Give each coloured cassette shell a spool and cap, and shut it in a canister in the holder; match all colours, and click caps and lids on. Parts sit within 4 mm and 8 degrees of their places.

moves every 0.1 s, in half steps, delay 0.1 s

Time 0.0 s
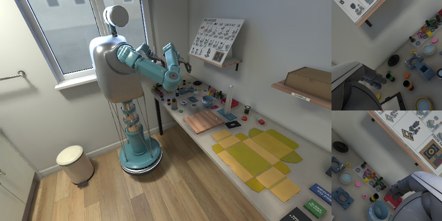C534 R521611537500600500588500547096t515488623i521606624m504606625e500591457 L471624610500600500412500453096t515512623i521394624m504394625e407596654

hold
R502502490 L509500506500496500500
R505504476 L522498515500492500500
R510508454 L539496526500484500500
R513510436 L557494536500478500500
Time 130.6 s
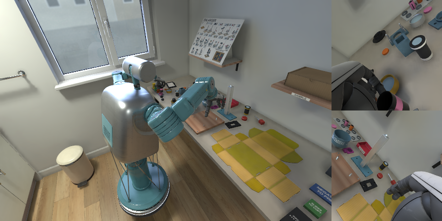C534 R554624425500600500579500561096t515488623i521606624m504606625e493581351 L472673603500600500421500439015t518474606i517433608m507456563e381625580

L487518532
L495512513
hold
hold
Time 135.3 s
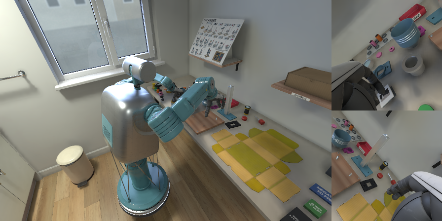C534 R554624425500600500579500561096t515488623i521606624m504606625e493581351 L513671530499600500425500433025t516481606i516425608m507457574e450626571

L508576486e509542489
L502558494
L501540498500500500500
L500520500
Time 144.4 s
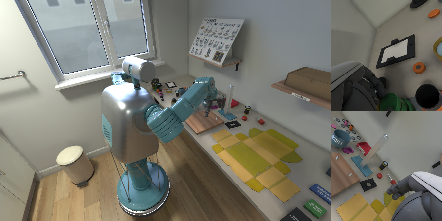C534 R554624424500600500579500561096t515488623i521606624m504606625e493581351 L456681636501600501440502420012t517472604i518434605m506457574e379626579

L493550497t501499502i500501502m500500499
L493548497t501496501i500504501m500500497
Lt501493501i501507500
Lt501492500i501509499m500500497
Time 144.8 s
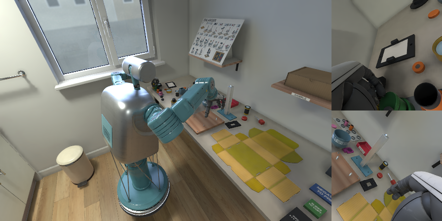C534 R554624424500600500579500561096t515488623i521606624m504606625e493581351 L456682636502600502440503420010t517470602i518434604m506456572e378626579

L496542500i501508500m500500497
L497516501t502494501i501505501m500500497
L500492500t502495502i500504502m500500497
L502486501t501500503i499500503m500500497
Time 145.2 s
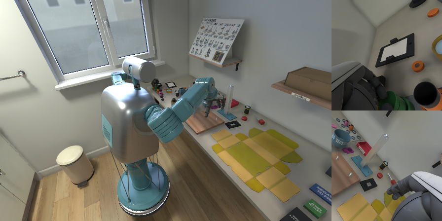C534 R554624424500600500579500561096t515488623i521606624m504606625e493582351 L456682636501600500440501420002t517465602i519440603m506457568e379626579

L503484499500500500500t500503502i499498502m500500497
L504478500499498497500t499508503i499494503m500500506
L513472501496494494500t499506502i499495502m500501507
L537476500493490491500t499509501i499491501m500500506
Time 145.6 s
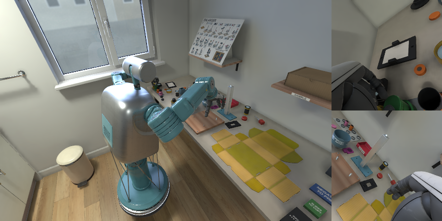C534 R554624425500600500579500561096t515488623i521606624m504606625e493582351 L457678636501600499441500420008t517470606i518436607m506457569e379626579

L561490499491486485500t499507500
L580514500490482483500t500505500m500499502e555504518
L586534500489478480500e561512516
L576546498489478478500
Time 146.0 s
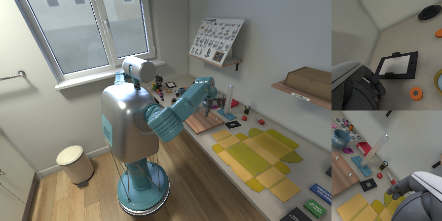C534 R554624425500600500579500561096t515488623i521606624m504606625e493582351 L471678635512599493450500413019t517477606i517429607m506457574e387627582

L557556497490482481500
L532550500495486485500
L514538502497490490500
L504520500498496495500
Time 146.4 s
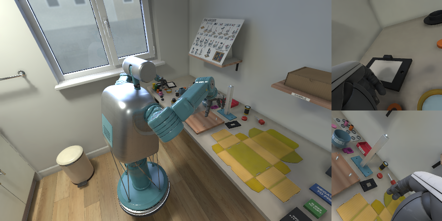C534 R554624425500600500579500561096t515488623i521606624m504606625e493582351 L482688635526596489461500408020t517477606i517429607m506456574e395631583

hold
hold
hold
L497510501
L495518502
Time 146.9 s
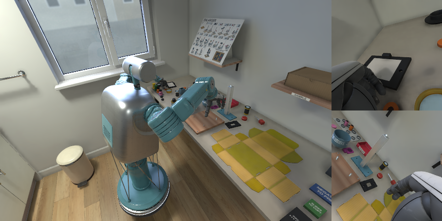C534 R554624425500600500579500561096t515488623i521606624m504606625e493582351 L482689635527596489462500407020t517477606i517429607m506456574e396632583

L495524502
L497524501t500497500i500503500
L500522500t500495500i500505500
L500516500
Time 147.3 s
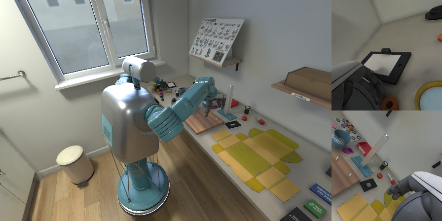C534 R554624425500600500579500561096t515488623i521606624m504606625e493582351 L481694635527596489462500407019t517477606i517429607m506456574e396634583

L500508500i500505500
Lt500499500i500502500
Lt499501499i500501499
Lt500499499i501503498m500500497
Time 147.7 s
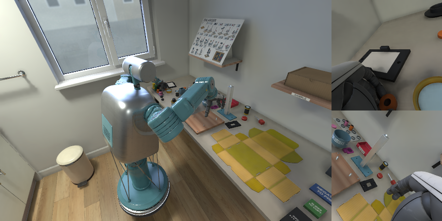C534 R554624424500600500579500561096t515488623i521606624m504606625e493582351 L481695635527596489462500407013t517473606i517434608m506456574e396635583

L500504500t500497499i501505498
Lm500500497
L500500500t500495499i500505499m500500497
L500486500i501506499m500500497
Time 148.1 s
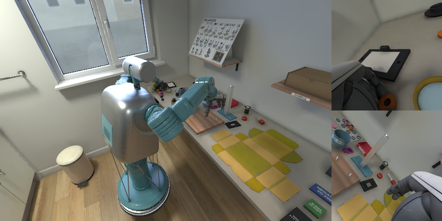C534 R554624424500600500579500561096t515488623i521606624m504606625e493582351 L481696635527596489462500407013t517473606i518434607m506456571e396635583

L500466500i501506498m500500497
L502438501t500497499i501504499m500500497
L500420500t500499499i500503499m500500497
L500416500
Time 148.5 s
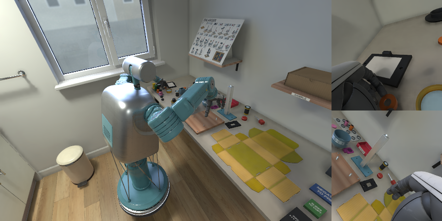C534 R554624425500600500579500561096t515488623i521606624m504606625e493582351 L481689635527596489462500407012t517473607i518435608m506456567e395633583

L500422500500500500500
L500438500m500500501e497476501
L500460500
L500480500
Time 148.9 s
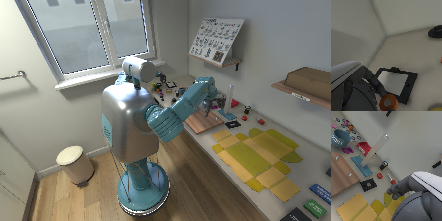C534 R554624425500600500579500561096t515488623i521606624m504606625e493581351 L481672635527596489462500407012t518473606i517435608m506456566e394628583

hold
hold
hold
B502499496
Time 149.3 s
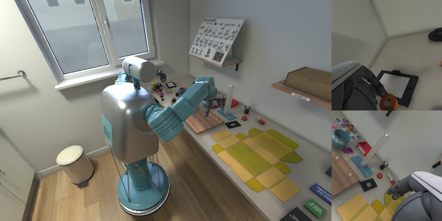C534 R554624425500600500579500561096t515488623i521606624m504606625e493581351 L481670635527596489462500407012t518473606i517435608m506456567e394626583

B507497485
B513493469
B519489454
B524486443
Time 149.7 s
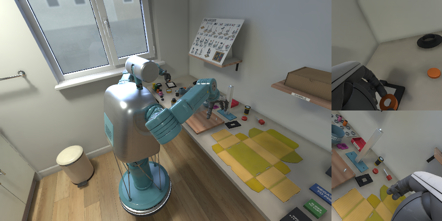C534 R557624417500600500583500555096t515488623i521606624m504606625e491581348 L498670631527595487456500410012t518473606i517435608m506456567e404626585

B527484436
B527483433
B526483434
B524485440
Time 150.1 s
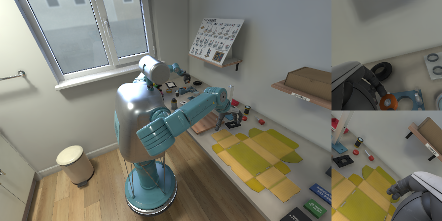C534 R563624391500600500593500538096t515488623i521606624m504606625e485581337 L548670613523596482439500421012t518473606i517435608m506456567e445627586

B521488450
B515491464
L497500501501500498500 B509495479
hold
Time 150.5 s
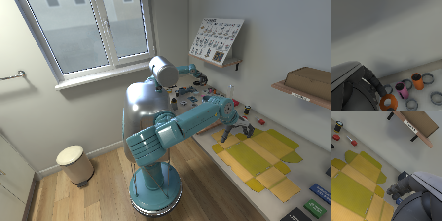C534 R564624371500600500597500524096t515488623i521606624m504606625e478581328 L581670593521596479428500430012t518473606i517435608m506456567e480627581

hold
hold
hold
hold
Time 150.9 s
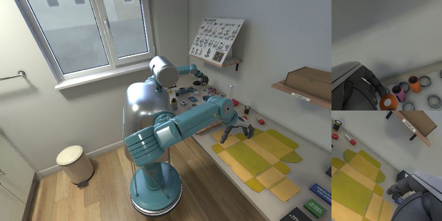C534 R563624372500600500597500524096t515488623i521606624m504606625e478581328 L581670594521596479428501430012t518473606i517435608m506456567e480627581

hold
L518502499500496500500
L538506498500490500500
L561510494500482500500
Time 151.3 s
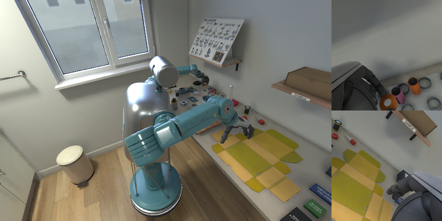C534 R563624372500600500597500524096t515488623i521606624m504606625e478581328 L583670593522596480430501429012t518473606i517435608m506456567e481627581

L576516494500478500500
L580522493500476500500
L571528494500478500500t500498499i501504498
L549528496500482500500m500499499
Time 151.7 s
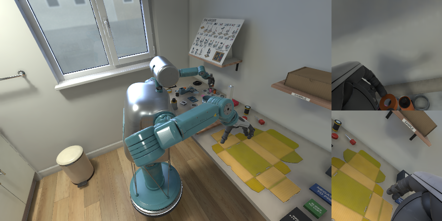C534 R564624371500600500597500524096t515488623i521606624m504606625e478581328 L599674592524595482442500419012t518473606i517435608m506456567e497629574

L529526499502488501500t500497499i501505498m500499498
L511516500t499497499m500500497
L503506499501498498500t499499499i500503499m500500499
Lm500500501
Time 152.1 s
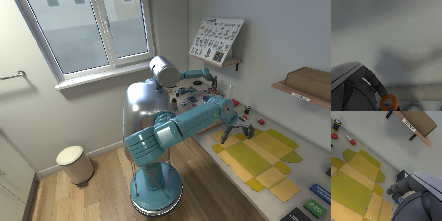C534 R564624371500600500597500524096t515488623i521606624m504606625e478581328 L604679592525596485448500415013t517473607i518435608m506456564e506631569

Lm500500502
hold
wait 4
L497510501
L496520500
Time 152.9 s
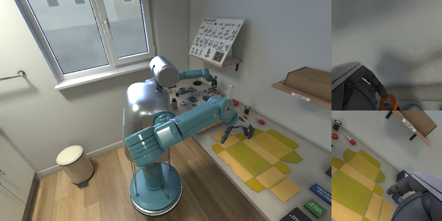C534 R564624371500600500597500524096t515488623i521606624m504606625e478581328 L604679592526595485448500415013t517473606i517435608m506456566e506632569

L496522499
L498518499
L500514500
L500512500
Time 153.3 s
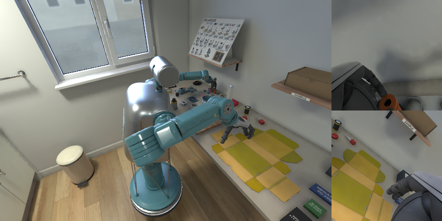C534 R564624371500600500597500524096t515488623i521606624m504606625e478581328 L603683592526595485448500415013t517473606i517435608m506456566e505633569

L500510500
L500508500
hold
hold
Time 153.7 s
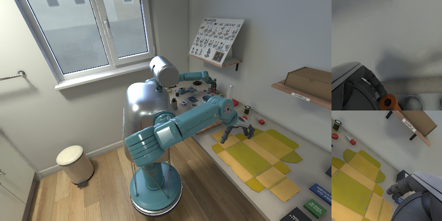C534 R564624371500600500597500524096t515488623i521606624m504606625e478581328 L603685592526595485448500415013t517473606i517435608m506456566e505634569

hold
Li500502499
L498498499t500499500i500501500
Lt500501500i500499500
L499498502t500502500i500498500
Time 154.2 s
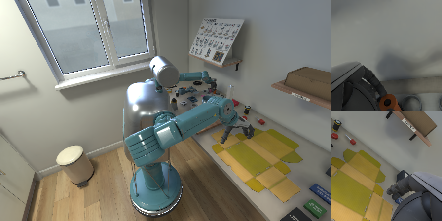C534 R564624371500600500597500524096t515488623i521606624m504606625e478581328 L603685592526595485448500415013t517473607i517434608m506456566e505634569

Lt500503500i500498500
L500498500t500503500i500498500
L503492499t500501500i500498500m500500502
L503486499m500501505e502486501
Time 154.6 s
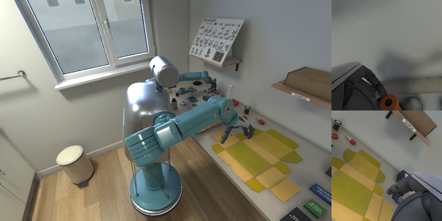C534 R564624371500600500597500524096t515488623i521606624m504606625e478581328 L603685592526595485448500415017t517476607i517432608m506456566e505634569

L503486497m500500505
L500490500t500497500i500503500m500500506
L500498500501500503500t500495500i500505500m500500504
hold
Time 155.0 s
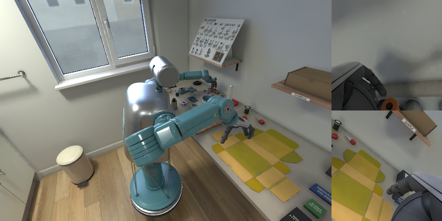C534 R564624371500600500597500524096t515488623i521606624m504606625e478581328 L604682592525595485448500414015t517475607i517432608m506456573e506632569

L501502498500500500500t500497500
Lt500502499i500501499
Lt500499499i501504498m500500499
Lt501500500i500501500m500500501
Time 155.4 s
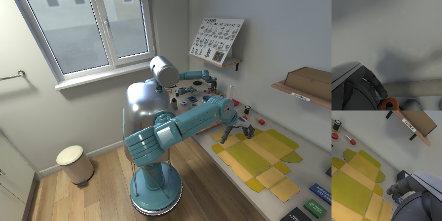C534 R564624371500600500597500524096t515488623i521606624m504606625e478581328 L604682592525596485448500414011t517472606i518435608m506456574e506632569

Lt500499500i500502500m500500501
Lt500499501i500499501m500500501
L499502502t500499500
L499508502i500499500
L498514499
L498524499
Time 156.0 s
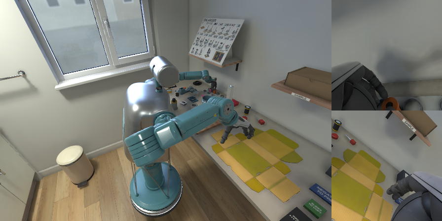C534 R564624371500600500597500524096t515488623i521606624m504606625e478581328 L604683592525596485448500414009t518470606i518436608m506457575e506632569

L496534500
L493546501
L493554501i499499502
L495552502t499499501i500501501m500500499
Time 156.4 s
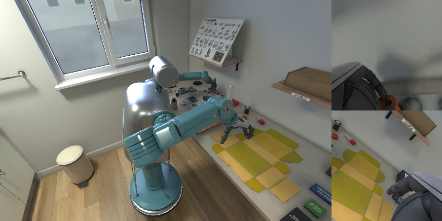C534 R563624371500600500597500524096t515488623i521606624m504606625e478581328 L603684592527595485448501415008t519469604i518436605m506457575e505633569

Lt499497501i500503501m500500497
L496550500t499495501i500505501
Li500503502m500500497
L496542500t499498503m500500497
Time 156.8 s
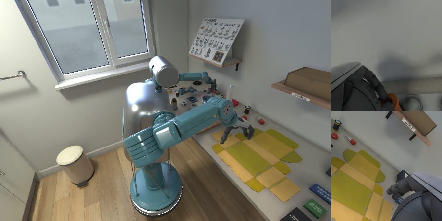C534 R563624371500600500597500524096t515488623i521606624m504606625e478581328 L603685592528595485448502414003t519466601i519439603m506457572e505634569

L497516501i500501503m500500497
L501490503t498500503m500500497
L502486501t498501502m500500497
L501486498t499502501i499499501
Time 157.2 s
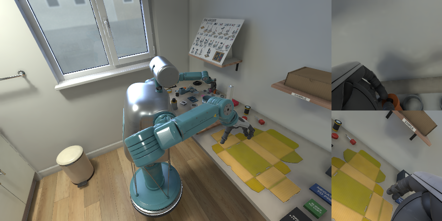C534 R564624371500600500597500524096t515488623i521606624m504606625e478581328 L603684592525596485448500414002t519465604i519440605m506456568e505633569

Lt500504502i499497501m500500501
L499496502t500508503i499493501m500500505
Lt499509502i499491501m500500506
Lt499508502m500500506
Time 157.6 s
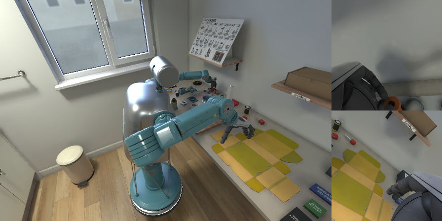C534 R564624371500600500597500524096t515488623i521606624m504606625e478581328 L603682592525596485448500414008t518469606i518436607m506457569e505632569

Lt499504499m500500503
hold
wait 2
L501502498
hold
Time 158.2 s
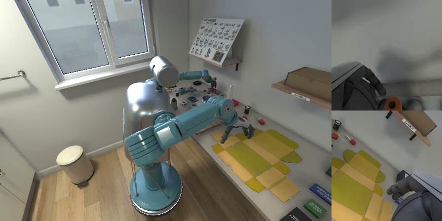C534 R564624371500600500597500524096t515488623i521606624m504606625e478581328 L603682592525596485448500414018t517476606i517430607m506457574e505632569

hold
L500502500
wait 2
L504500500
L507502499
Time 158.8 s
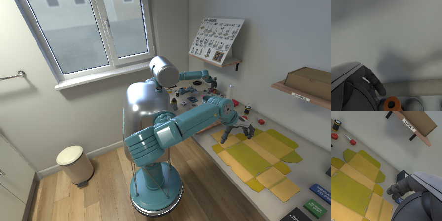C534 R564624371500600500597500524096t515488623i521606624m504606625e478581328 L603682592525596485448500414018t517476606i517430607m506457574e506632569

L505510498499500497500
L503518499t500498500i500503500
L500516500500500500500t501496500i501505500
L500510500
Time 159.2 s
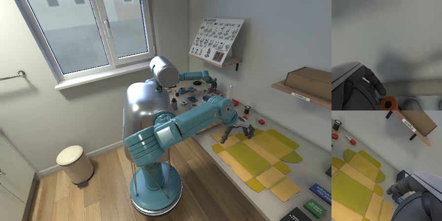C534 R564624371500600500597500524096t515488623i521606624m504606625e478581328 L604684592526595484448500414018t517476606i517430607m506457574e506634568

Lt500497500i500505500
Lt500501500i500501500
Lt500498499i500503498m500500498
Lt500495498i501505497m500500497
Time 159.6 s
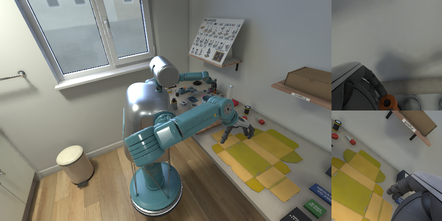C534 R564624371500600500597500524096t515488623i521606624m504606625e478581328 L604685592526595485448500414013t517474606i517434608m506457574e506634568

Lt500494498m500500497
Lt500494498i501507498m500500497
Lm500500497
Lm500500497
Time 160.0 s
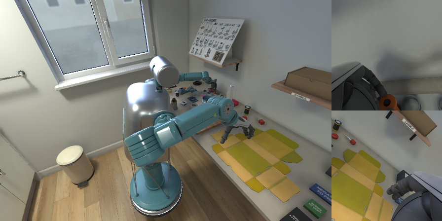C534 R564624371500600500597500524096t515488623i521606624m504606625e478581328 L604685592526595485448500414012t517473606i517434607m506457570e506634568

L500500500m500500497
L500486500
L496468499m500500497
L479456494500504500500
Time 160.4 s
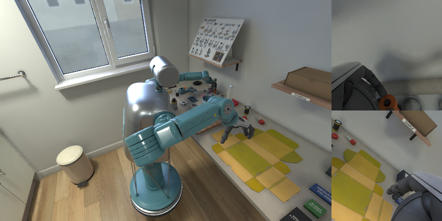C534 R564624372500600500597500524096t515488623i521606624m504606625e478581328 L604682591526595485448500415012t517473606i517434608m506457566e506633569

L456456487500506500500e446476537
L427462484500506500500m500499498e421476546
L406466482500508500500e401480547
L395470483500510500500e393482541
